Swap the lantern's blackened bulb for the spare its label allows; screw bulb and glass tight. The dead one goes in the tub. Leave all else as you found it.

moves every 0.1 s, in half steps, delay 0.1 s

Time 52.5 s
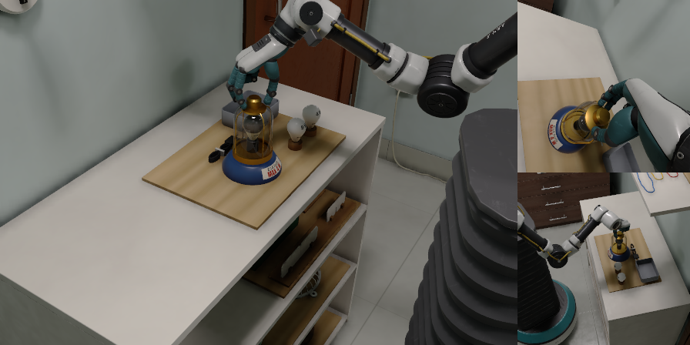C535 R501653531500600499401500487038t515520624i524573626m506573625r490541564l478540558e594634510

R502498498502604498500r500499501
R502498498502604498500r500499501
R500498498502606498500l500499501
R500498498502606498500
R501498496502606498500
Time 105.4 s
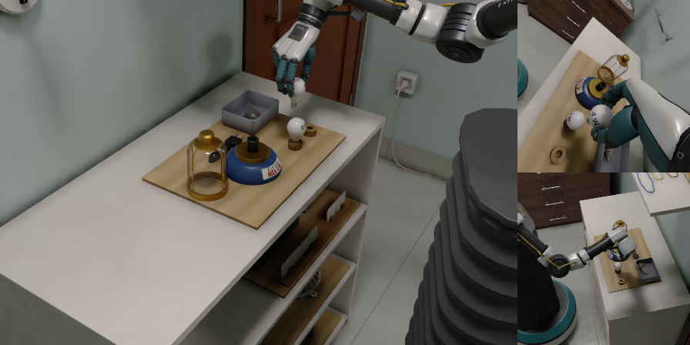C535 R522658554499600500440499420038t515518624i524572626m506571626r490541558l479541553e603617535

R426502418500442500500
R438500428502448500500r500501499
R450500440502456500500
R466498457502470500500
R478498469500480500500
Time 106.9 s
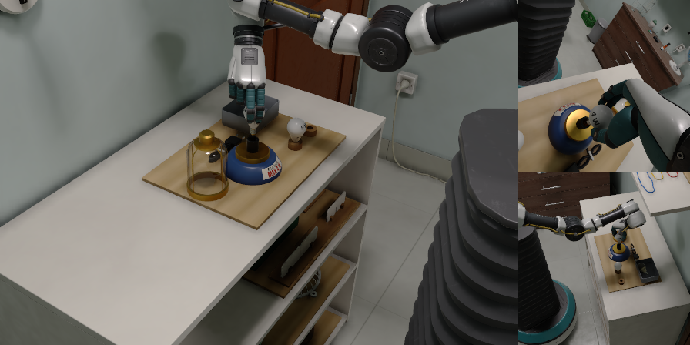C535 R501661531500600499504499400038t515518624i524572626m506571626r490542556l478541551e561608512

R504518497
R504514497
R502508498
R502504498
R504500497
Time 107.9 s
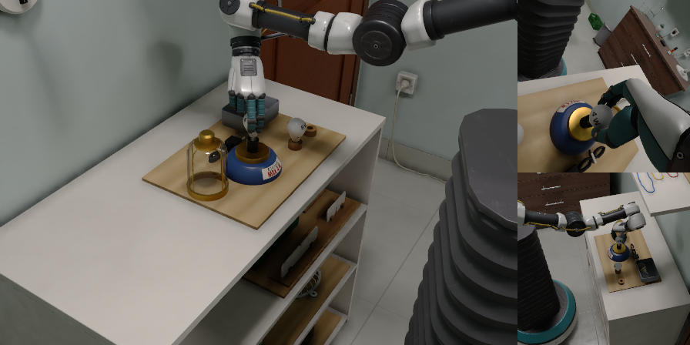C535 R501666531500600500508500400038t514519624i524572626m506572626r490542556l478541551e559605511

R504500497500504500500t502517497i500491498
R504500497500524500500
R504500499500546500500
R504500499500566500500
R504500499500578500500
R506500497500590500500
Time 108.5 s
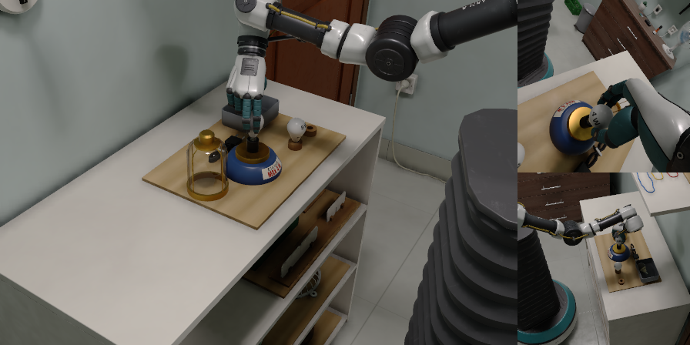C535 R501666531500600500479500402038t515519624i525571625m506571626r490543556l478541551e569616513

R506500497500600500500
R506500497498610500500
R506500497498614500500
R506500497500614500500
R503500495500614500500
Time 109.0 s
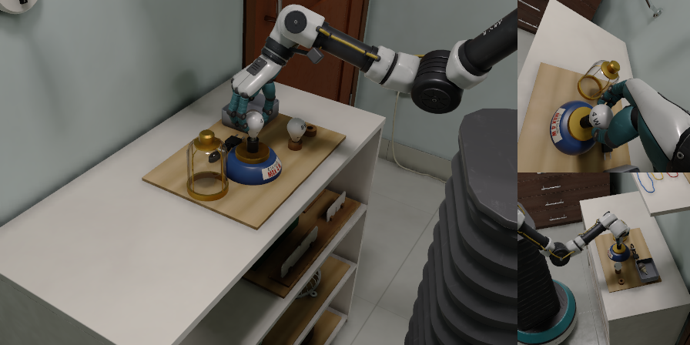C535 R501666531500600500410500456038t514519624i525572625m506572626r490543556l478541551e592633512

R503500495500612502500
R503500495500614500500t504517497i498491498
R503500495500612500500
R503500495502614500500
R503500495502614500500
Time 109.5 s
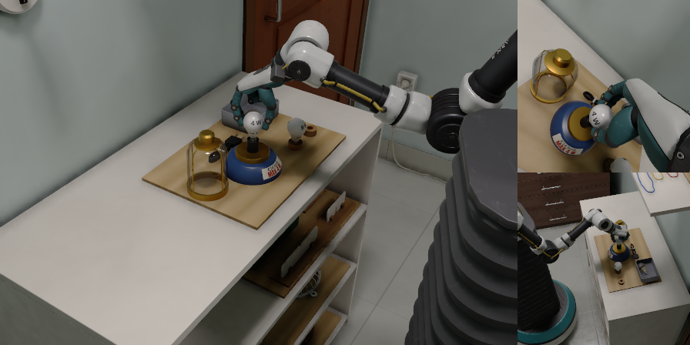C535 R501666531500600499415500553038t515519624i524572625m506572626r490543556l478541551e593641491

R503500495500614500500
R501500496500614500500
R501500496500614498500
R501500496500614498500t500517497
R499500496500612500500
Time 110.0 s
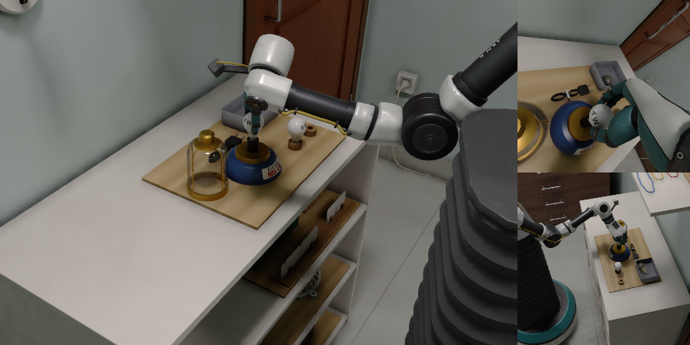C535 R501667531500600499500501600038t516519624i524572625m506571626r490543556l478541551e575634479

R499498496502608500500
R501498496500596498500
R501498496500586498500
R501498496500562500500
R501498496500530500500
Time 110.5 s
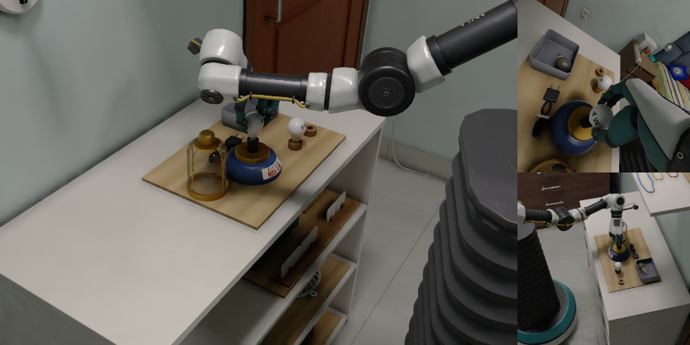C535 R501667531500600500579500562038t514519624i524572625m506572626r490543556l478541551e555614484

hold
hold
R501496496t502515497i499491498
Rt501507499i500496499m500495499
R502494498t500499500i500501500m500501500
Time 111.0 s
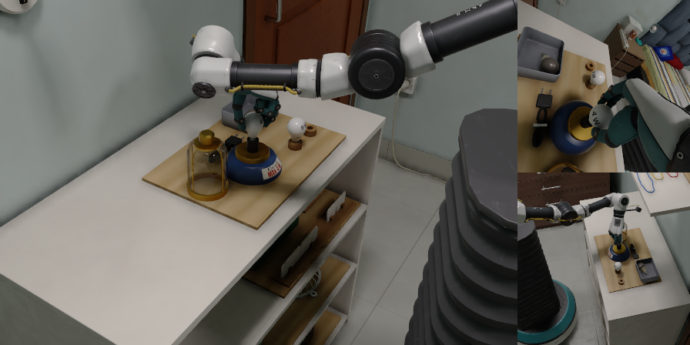C535 R501667531500600500586500551038t515519624i524572625m506572626r490543556l478541551e552610486

R502492498500494500500t499497500i500503500m500503500
R502492498500464500500t499496500i500504500m500504500
R501494496500432502500t500493500i499508500m500509499r500499502l500499502
R503498495500410502500t500496500m500508499r500498506l500499503
R504498497500400500500i499504500m500505499r500499504l501497504
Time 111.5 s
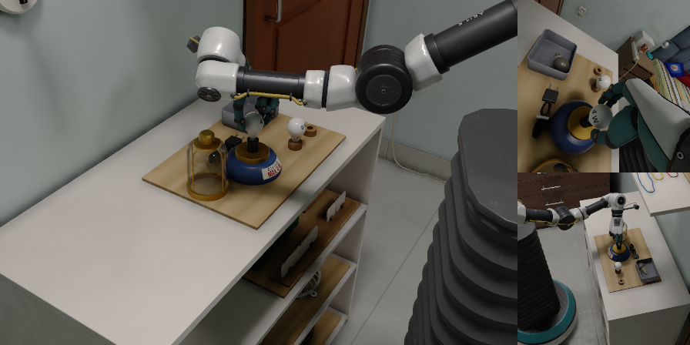C535 R501666531500600499571501570048t514515624i524577626m506577626r490543556l478541551e557618483

R504496499502396500500m500501500r501497504l501499505
R502496500502394500500m500499500r501498504
R502498498502394500500l500500503
R502496498500394500500r500500502
R502496498500394500500r499500502l500500502
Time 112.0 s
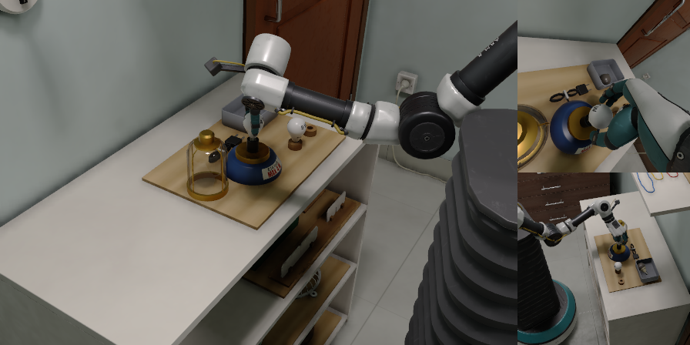C535 R501666531500600500485500599054t515512624i523581626m506582625r491539564l479539558e578636479

R502496498500392502500r499501501
R502498498500392502500r500501501
R502496498500392500500r500501501
R500496498500392500500
R500498498498394500500
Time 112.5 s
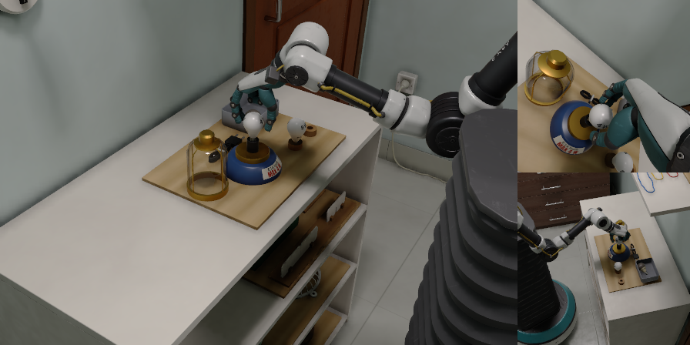C535 R501666531500600501410500544054t515512624i523581626m506582625r490540565l478539560e594641493

R502498498498392500500
R502496498498394498500
R502496498498394498500
R500496498498394498500
R500496500498394500500
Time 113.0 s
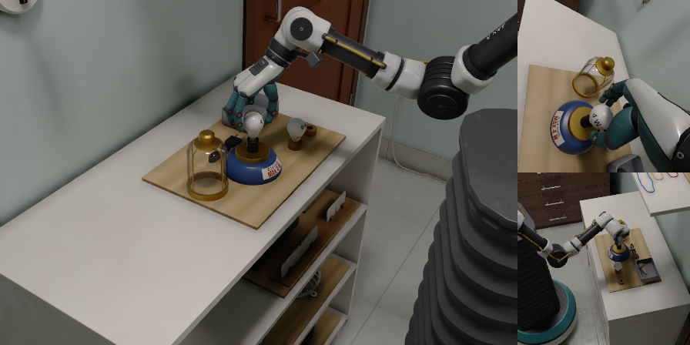C535 R501666531500600501413501451054t515512624i523581626m506582625r490540566l478539560e592632512

R500494498498398500500
R502494498498410500500
R501494496500426500500
R504494497500438500500
R504496497500442500500
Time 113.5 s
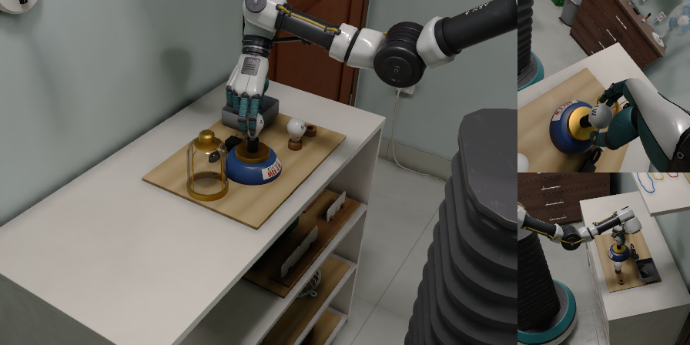C535 R501666531500600500478500402054t515512624i523581626m506582625r490540566l478539560e569616513

R504494497502458500500
R503494495502480500500
hold
hold
hold
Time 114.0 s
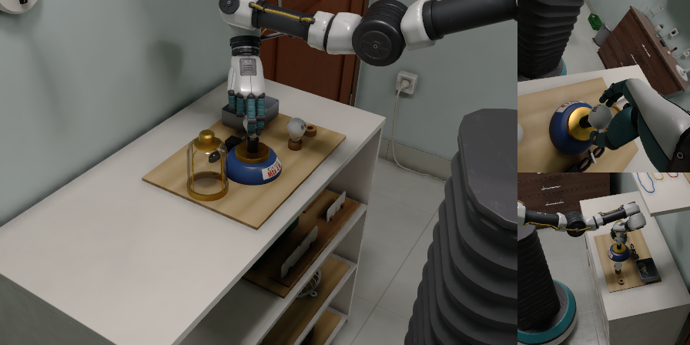C535 R501666531500600500508500400054t515512624i523581626m506582625r490540566l478539560e559606511

R504496497500500500500
Rt500505500i500495500m500495500
hold
Rt500505500i500495500m500495500
Rt500504500i500495500m500495500
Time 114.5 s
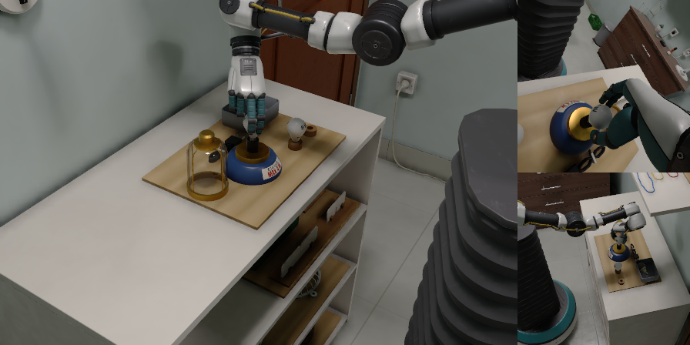C535 R501666531500600500508500400048t515516624i523578626m506578625r490540566l478539560e559605511

Rt500504500i500495500m500495500
Rt500499500i500495500m500495500
R502496498500506500500t501500500i500499500m501500500
R502498498502526500500t501507499i500496499m500498499r500500499l501500499
R502498500502548500500t501515497i499494498m500495498r500500497l501500497
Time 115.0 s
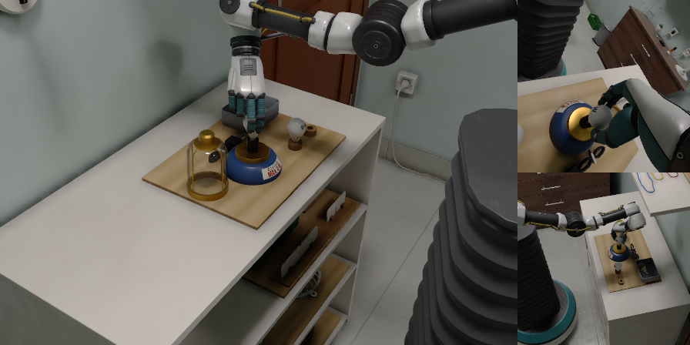C535 R501666531500600500506500400042t515516624i524573626m506573625r490540566l478539560e559606511

R504498497500566500500t501518497i499491498m500492498
R504496497498578500500i499491498r500500497
R503496495500588502500i499490498m500491498r500500497l501500498
R503496495500600500500l501500498
R503496495500608500500r500500497l500500498
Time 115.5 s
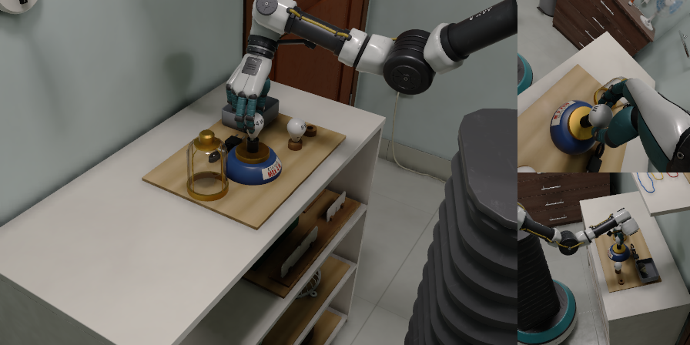C535 R501666531500600501449501414039t514520624i524573625m506573625r490540562l479539557e579624515

R503496495500612502500r500500497l500500498
R503496495500612502500
R501496496500612502500t504516497r500501497l500501498
R501498496500612500500
R501496496500612500500
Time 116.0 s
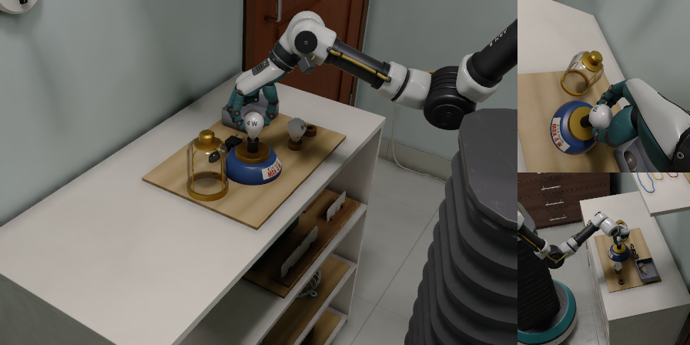C535 R501666531500600500400500497039t514520624i524573625m506573625r490540558l479540553e596638505

R501496496502612500500r500501499l500501498
R501496496502612500500
R501496496502612498500
R501498496502614498500r499502499
R499496494502614498500
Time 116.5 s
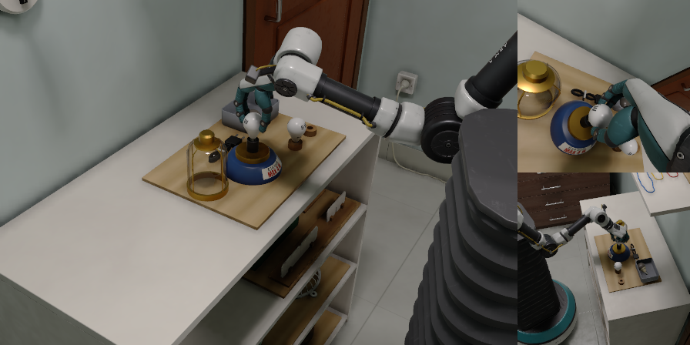C535 R501667531500600499452501588039t516520624i524573625m506573625r490541556l478541551e583639481

R499496494502612498500
R499496496502612498500
R499496496500610498500
R499496496500608500500
R499496496500598498500
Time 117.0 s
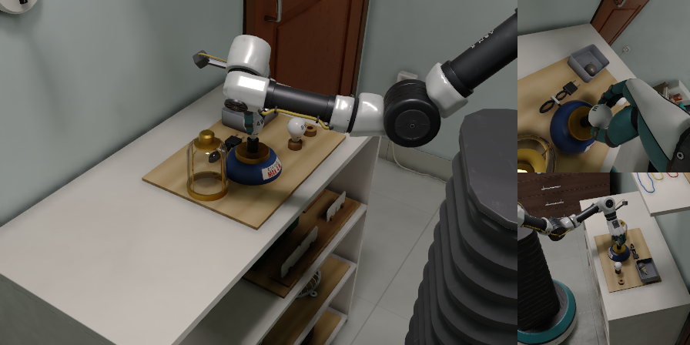C535 R501667531499600499540501592038t516520624i524573625m506572625r490543556l478541551e566628480

R499496496500586498500
R502496498500554498500
R502496498500520498500
hold
R502496498500500500500
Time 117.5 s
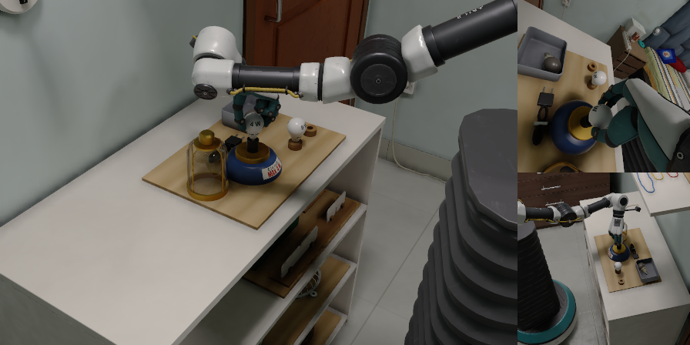C535 R501667531500600500585500553038t515520624i524573625m506572625r490543556l478541551e553611486

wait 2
Rt501513498i499493499m500494498
Rt500504500i500498500m500498500
Rt500499500i500501500m500501500
R502496498500494500500t500497500i500503500m500503500
R502496498500464500500t500495500i500505500m500505500
R501496496500434500500t500494500i500507500m500508500r500498504l500500503
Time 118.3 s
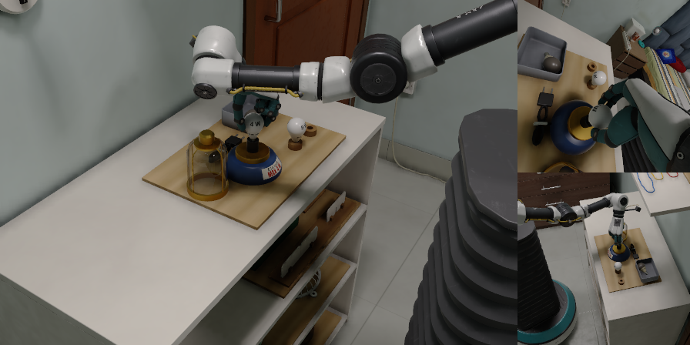C535 R501667531500600500584500554042t515517625i524575625m506574625r490543556l478541551e553612485

R503498495500412500500t500496500i500505500r500499504l500499503
R503496495502402500500m500503500r500498507l501498506
R504496497502398500500l500499503
R502496498500396500500r500500504
R502496500500396500500r500500502l500500502
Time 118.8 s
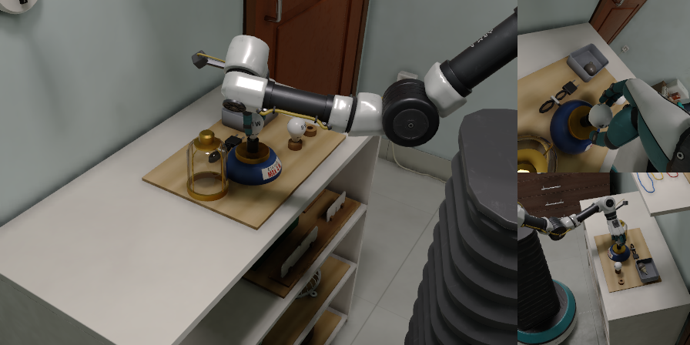C535 R501667531500600500523500597054t515513624i524581625m506581625r490541562l478540556e570631479

R502496500502396502500r500500502
R502498498500396502500
R502498498500396500500r500500502l501500502
R502496498500394500500
R502496498500396500500
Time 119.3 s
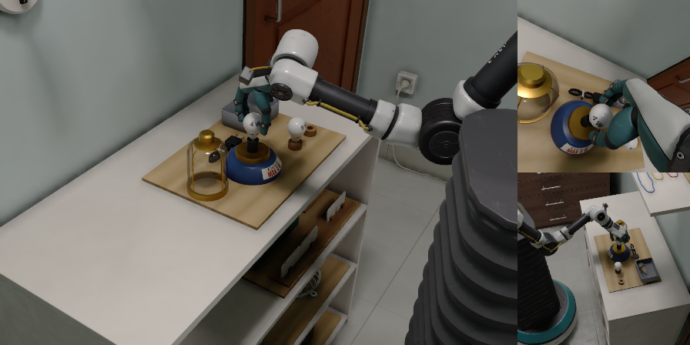C535 R501667531500600500434500575054t515512624i524581625m506581625r490541565l478540558e589641484

R500496498500396500500
R500498498498394500500
R502498498498396500500
R502496498498396500500
R500496498498396500500
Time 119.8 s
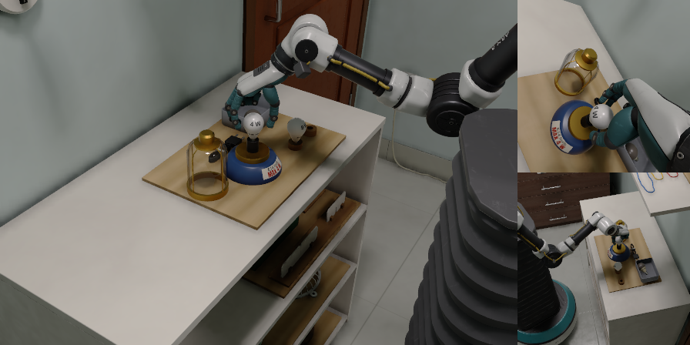C535 R501667531500600501400500490054t515512624i524581625m506581625r490541566l479540559e596637506

R500496498498394498500
R502496498498394498500
R500494498498396498500
R500494498500404500500
R501494496500420500500
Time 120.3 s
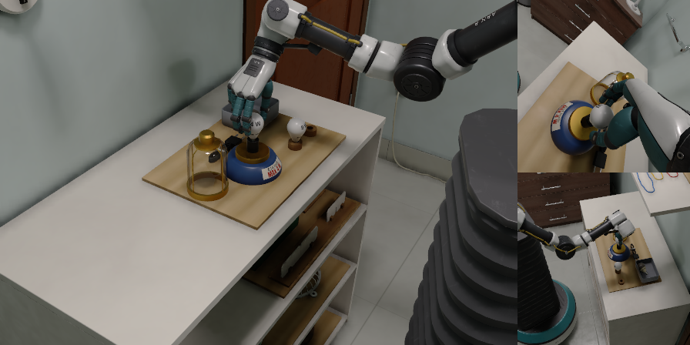C535 R501667531500600500450500414054t515512624i524581625m506581625r490541566l479540559e579623514

R504494497500432500500
R504494497500446500500
R504494497500470500500
hold
R504496497
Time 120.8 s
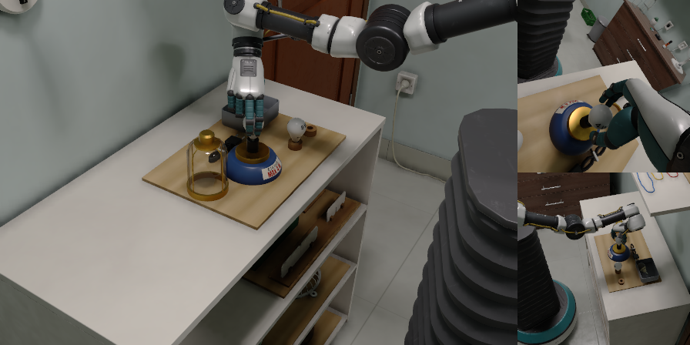C535 R501667531500600499502499400054t515512624i524581625m506581625r490541566l479540559e561608511

hold
hold
Rt500505500i500495500m500495500
hold
R503496495500502500500t500505500i500495500m500495500
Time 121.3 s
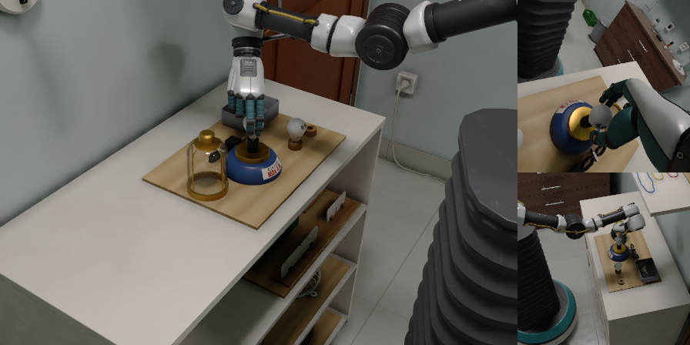C535 R501667531500600500502500400050t515514625i524579625m506579625r490541566l479540559e560608511

Rt500504500i500495500m500495500
Rt500499500i500495500m500495500
R502496498500504500500t500499500i500495500m500495500
R502496498502522500500i500498500m500498500
R502496498502544500500t501507499i499498499m500497499r500500499
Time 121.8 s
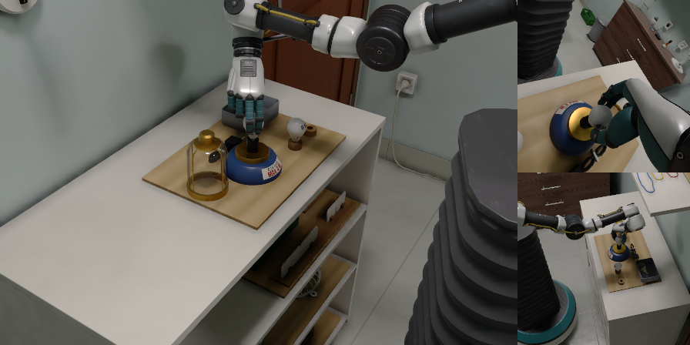C535 R501667531500600500499500400042t515516625i524573625m506572626r490541566l479540559e561608511

R504496499500564500500t501514498i499495499m500495498r500500497l500500498
R504496499500578502500t501519496i499492498m500492497
R504496497500592502500t501517497r500500497l501500497
R503496495500600500500t501517497i499490498m500490497r500500497
R503496495500606500500t502517497l501501498
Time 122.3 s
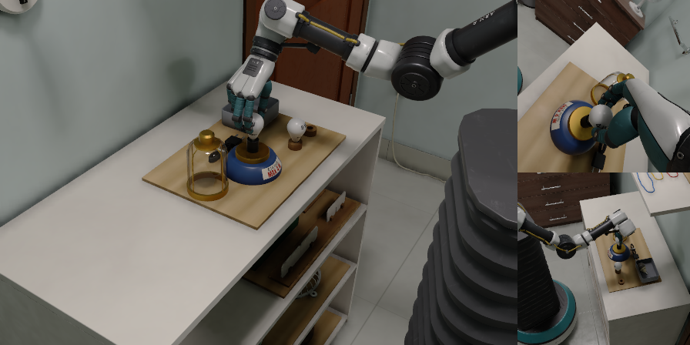C535 R501667531500600501437501423039t514519624i524572625m506572625r490541563l479540557e581625514

R501496496500608502500r500500497l500500498
R501496496500608502500t504517497l500500498
R503496495500608502500
R503496495500608500500r500501497l500501498
R501496496500610500500
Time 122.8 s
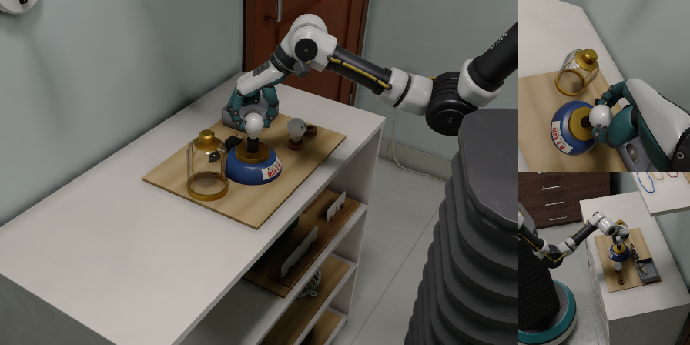C535 R501667531500600499402500518038t514519624i524573625m506573625r490541559l479540554e596640500

R501496496502610500500
R501496496502610500500r500501498l500501498
R501496494502608498500
R501496494502608498500
R501496494502608498500
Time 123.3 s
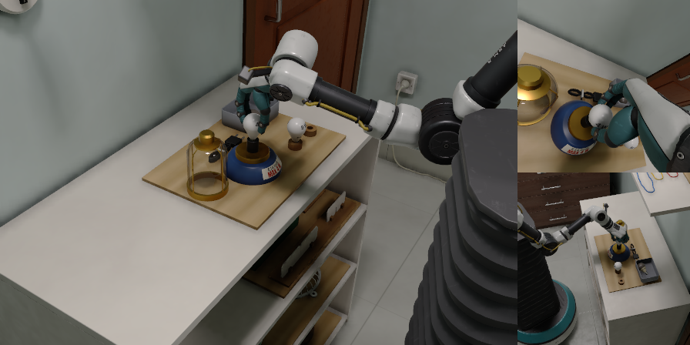C535 R501667531499600499452501588038t515520624i524573625m506573625r490542557l478542551e587641483

R501496494502608498500
R499496494500608498500
R499496494500610498500
R499496494500604498500
R499496496500600498500
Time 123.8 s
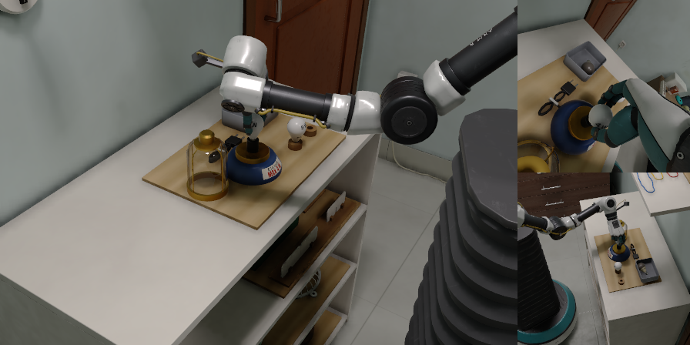C535 R501667531499600500554501584038t515520624i524573625m506572625r490542556l478542551e563624481

R501496496500582498500
R501494496500546498500
hold
hold
Rt501514498i499491499m500491498r500501499
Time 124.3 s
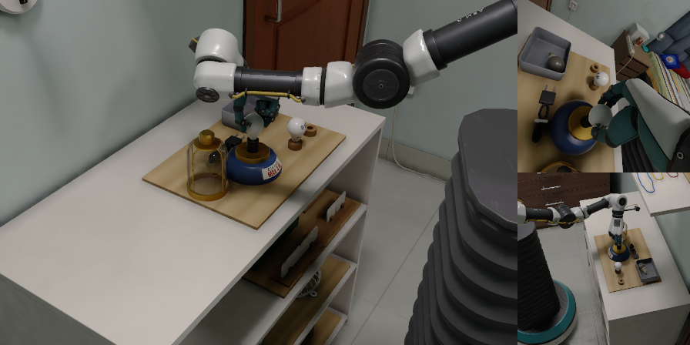C535 R501667531500600500581500558038t515519624i524573625m506572625r490542556l478542551e554614485

Rt500506499i500496499m500496499
Rt500499500i500501500m500501500r500499500
R499496496500492500500t500497500i500503500m500503500r500499501
R499496496500462500500t500496500i500505500m500505500
R501496496500428500500t500494500i500507500m500508500r500499502l500499503
R504498497500406500500t500496500i499506500m500507499r500499506
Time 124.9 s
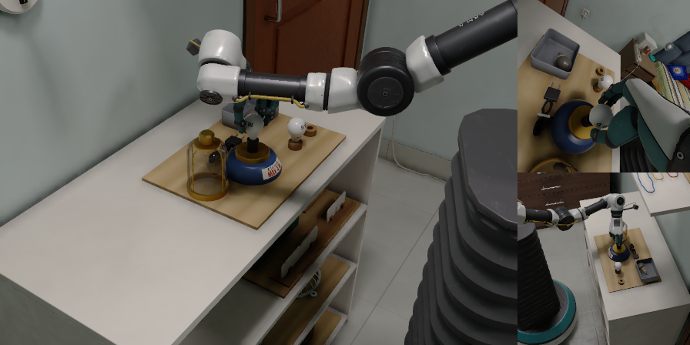C535 R501667531500600499569500572046t515516624i524577625m506577626r490542557l478542551e556617484

R504496497502396500500i499503500m500504500r500499505l501498506
R504496499502392500500m500500499
R504496497500392500500i500499500m500499500r500500502l500500503
R502496500500392502500m500499500r500500502l500500502
R502496500500392502500l500500502
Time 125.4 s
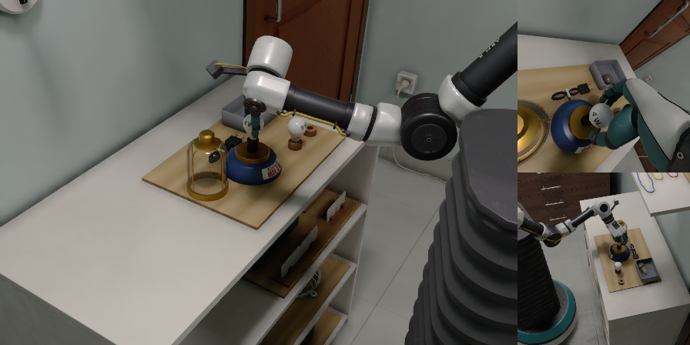C535 R501667531500600499482501598054t515513624i523581625m506581625r490540562l478540557e577636478

R502498498500390500500r500500502
R500496498500392500500r500500502
R500496498500392500500
R502496498500392502500
R502498498498390500500r500500501
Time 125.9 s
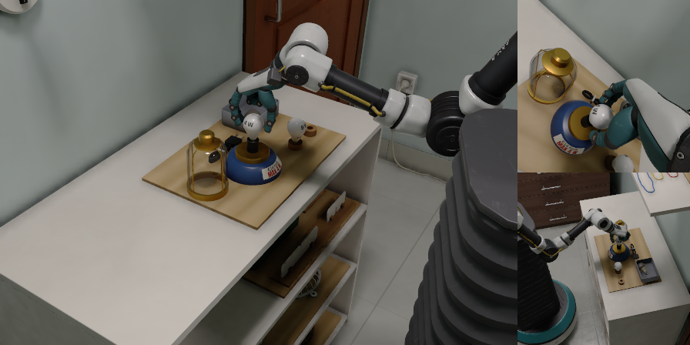C535 R501667531501600501408500539054t515513624i524581625m506581625r490540565l478540559e593641491

R502498498498392500500
R500496498498390500500
R500496498498392498500
R500496498498390498500
R502496498498392498500
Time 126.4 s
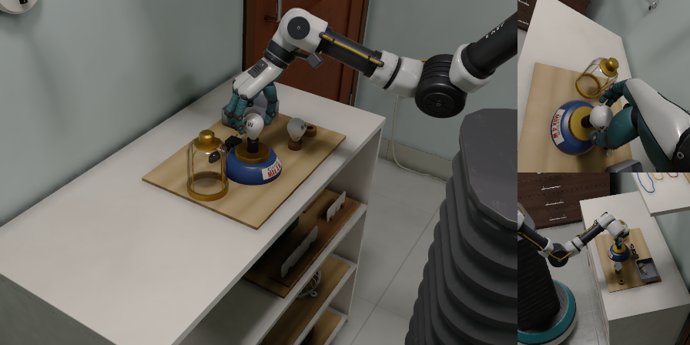C535 R501667531500600501416501445054t515513624i524581625m506581625r490540566l479540559e592633512

R502494498498400500500
R502494498498408500500
R502494498500422500500
R501492496500452500500
hold
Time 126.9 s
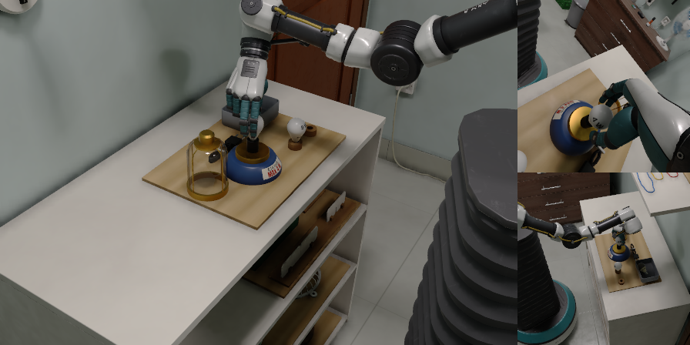C535 R501667531500600500482500402054t515513624i524581625m506581625r490540566l479540559e569616513

hold
R504496499
hold
Rt500501500i500499500m500499500
Rt500505500i500495500m500495500
hold
